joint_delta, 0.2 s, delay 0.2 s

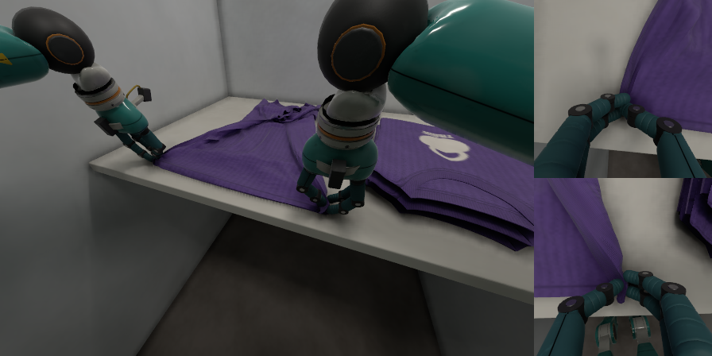R joints 56 24 -53 103 39 -106 168, 431 -51 18, 23 -9 -97, -13 -99 6, 0, tips 0 -8 143, 12 8 145, -12 10 145. L joints 37 56 -27 97 -130 80 -69, 523 353 20, 34 2 -94, -18 -98 -9, 0, tips 0 2 143, 12 1 143, -12 -8 147. Torso joints 479. Base. Head 10 38. Camera 193 15 246, 78 14 -62, 17 -99 0

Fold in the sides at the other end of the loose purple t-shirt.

R501499501500499498500500t500525484i500479489m500479490 L501502501503502502501500t500476483i500516490m500526486 B500500500
